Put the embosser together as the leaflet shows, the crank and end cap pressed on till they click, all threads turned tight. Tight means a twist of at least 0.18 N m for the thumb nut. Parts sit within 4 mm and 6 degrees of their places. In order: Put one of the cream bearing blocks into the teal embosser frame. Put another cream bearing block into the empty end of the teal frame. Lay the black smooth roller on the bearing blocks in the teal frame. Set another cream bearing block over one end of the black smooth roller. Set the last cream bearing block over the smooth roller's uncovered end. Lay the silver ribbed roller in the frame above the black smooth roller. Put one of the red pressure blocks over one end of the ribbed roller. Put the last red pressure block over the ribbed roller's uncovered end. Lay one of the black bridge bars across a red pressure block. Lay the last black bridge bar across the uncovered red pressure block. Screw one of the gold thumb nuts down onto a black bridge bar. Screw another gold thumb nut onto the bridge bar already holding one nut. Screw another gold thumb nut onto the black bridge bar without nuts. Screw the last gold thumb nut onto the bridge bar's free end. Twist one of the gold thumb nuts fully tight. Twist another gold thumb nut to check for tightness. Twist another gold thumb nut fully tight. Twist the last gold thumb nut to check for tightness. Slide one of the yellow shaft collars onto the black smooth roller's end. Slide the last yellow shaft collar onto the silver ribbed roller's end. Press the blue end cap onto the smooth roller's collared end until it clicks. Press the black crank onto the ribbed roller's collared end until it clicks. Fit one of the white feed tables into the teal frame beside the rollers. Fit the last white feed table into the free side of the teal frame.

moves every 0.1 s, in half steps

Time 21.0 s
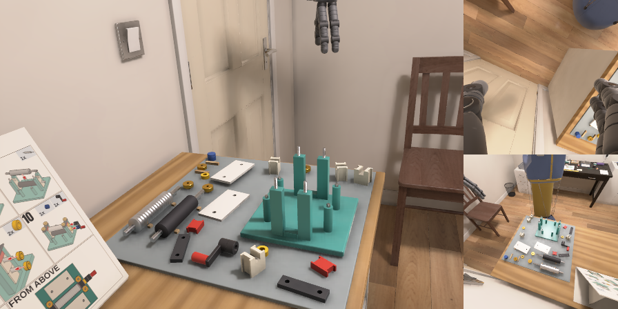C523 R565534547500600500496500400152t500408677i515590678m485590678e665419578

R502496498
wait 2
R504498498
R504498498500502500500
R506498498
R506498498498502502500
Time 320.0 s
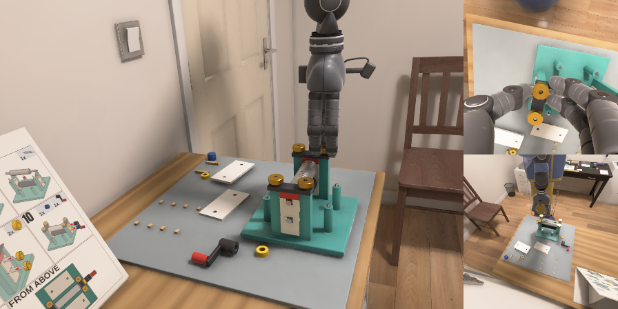C523 R538567426500600500478500402023t500475676i515521678m485520678e566439521

R500498498500410500500e500504502
R500498498500410500500
R502498498500406500500
R502498498500402500500e502484492
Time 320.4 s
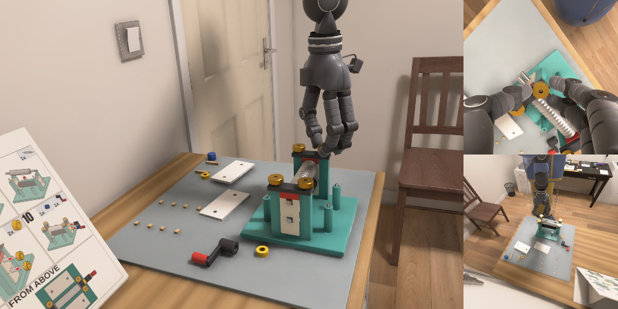C523 R538567426500600500546500411023t500475676i515521678m485520678e566438520

R502498498502402500500
R502496496502402500500
R502496496500404500500i500501500m500501500e504484494
R500496498498404500500t500501500
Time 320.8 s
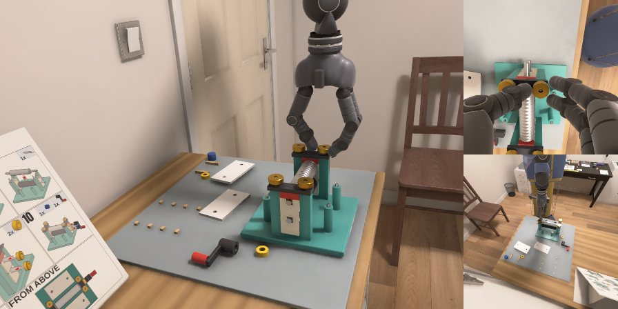C523 R537567425500600501594500465023t500475676i515522678m485520678e567433517

R502498498500402500500m500501500e504482492
R502498498500402500500m500501500
R502496496500402500500e502484488
R502498496500402500500
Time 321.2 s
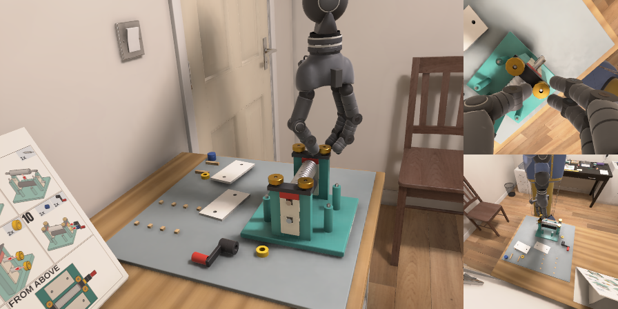C523 R537567425500600501593499537023t500476676i515522678m485521678e567429515

R502498496500402500500e504480492
R504498498500404500500
R504496498500404500500m500501500e504484492
R504496498500402500500t500500501i500501500e504484490
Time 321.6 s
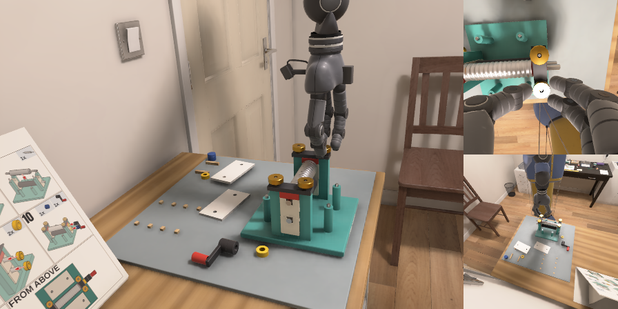C523 R538567425500600501544499590023t500476676i515522678m485522678e568424512

R504496498500402500500e506480490
R504498498500404500500
R502498498500432500500m500501500e504488494
R502498498498470500500
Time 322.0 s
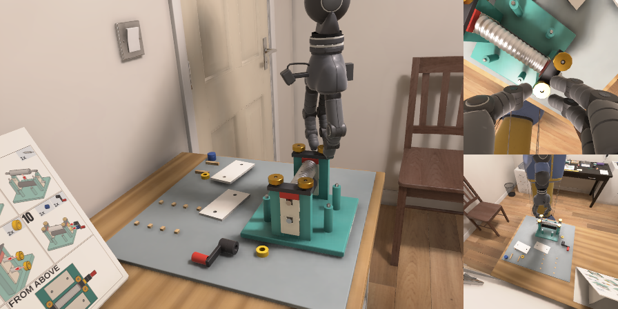C523 R538567425500600501488499599024t500476677i515523678m485523678e569420509

hold
hold
Rt500502500i500498500m500499500e496512508
R502496496502502500500t500506500i500495500m500496500e492522512
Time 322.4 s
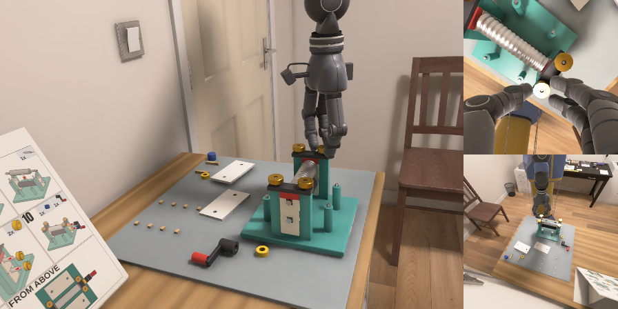C523 R538567425500600500487500599023t500477677i515522678m485523678e569420510

Ri500495500e492526516
R502498498500510500500t500501500i500495500m500496500
R502498500500542500500i500500499m500495500
R500498498500578500500
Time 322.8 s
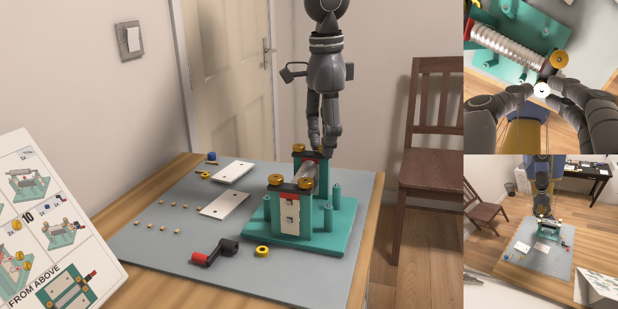C523 R538567425500600500509500600018t500478677i515519678m485518678e568425513

R500498498500594500500i500501500m500495500
R500498498502598500500t500504499i500497500m500499500
R502498498502598502500t500509497i500494499m500496498e494524512
R502498498500598502500t500514495i500491497m500493497
